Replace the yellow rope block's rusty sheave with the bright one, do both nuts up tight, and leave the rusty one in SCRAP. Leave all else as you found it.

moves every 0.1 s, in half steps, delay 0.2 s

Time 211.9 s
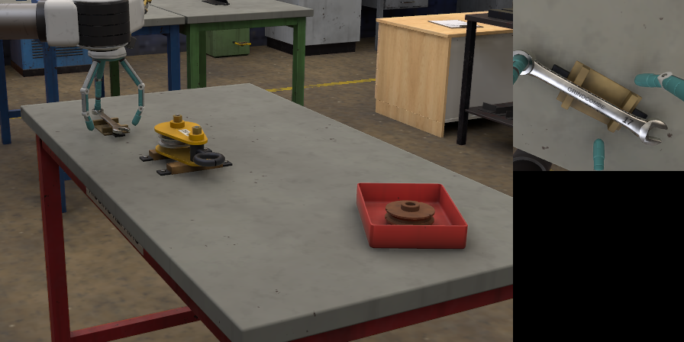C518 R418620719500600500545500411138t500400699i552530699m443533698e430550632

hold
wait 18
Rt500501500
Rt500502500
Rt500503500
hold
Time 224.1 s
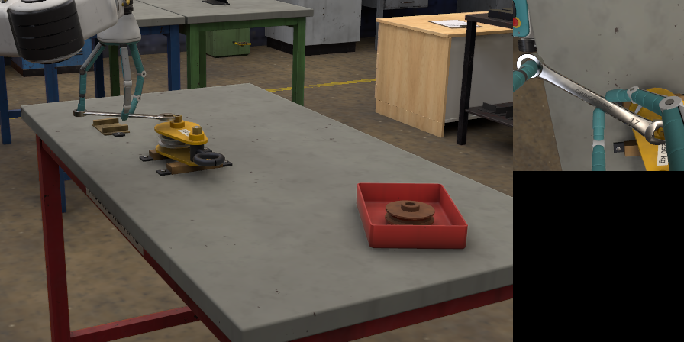C518 R433603668500600500599500485066t500413701i513509699m487508700e417546582

R513498539500538500500i492496497m513499496
R515498529502534499500
R516498518502524499500
R514496504502514499500
R507496496
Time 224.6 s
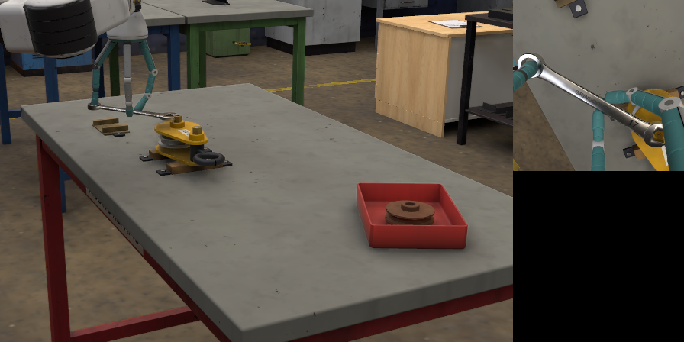C518 R436603676500600500592500460066t500414701i511509699m485508700e421545591

Rm513498496
Rm513497496
Rm513497496
hold
Rm512498496
R498496501
R504498499
R510498496499502498500
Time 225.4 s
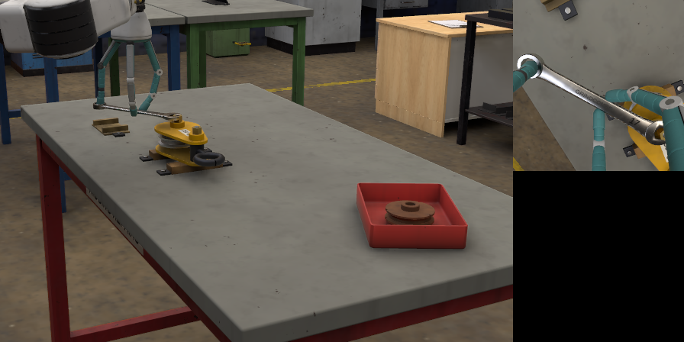C518 R438603676500600500589500454066t500414701i513509699m487508699e421545590

R515498505499514498500
R517496517500528500500i490496497m512497496
R518496527500540500500m512496496
R518498530500544500500i489497497m512497497
R521498530499544498500
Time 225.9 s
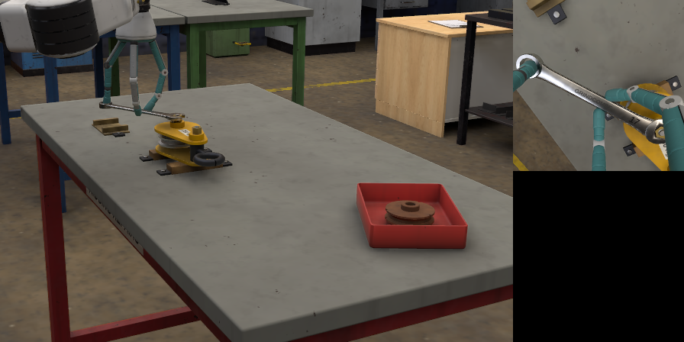C518 R441603677500600500584500446066t500413700i514508699m488508699e422545592

R522498528500544500500m511498497
R525496526500544500500
R525498523500544500500e507494523
R527498522500544500500e507494523
R527498519499544498500e507496523
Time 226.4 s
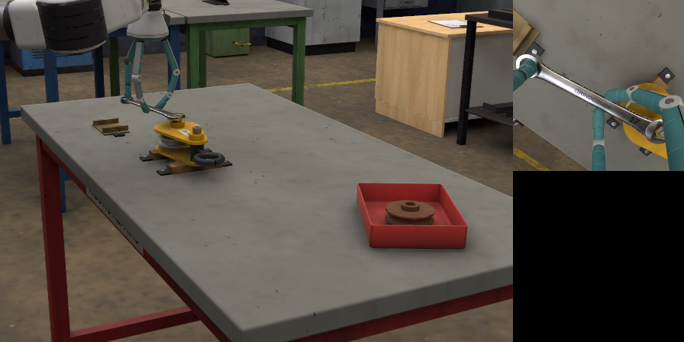C518 R446603683500600500562500421065t500413700i514508699m488507699e424545598

R529498518500544500500i489498497e506498519
R532496515500544500500m512498496
R532496512502544499500
R533496511500544497500m511498497
R533498508499546498500
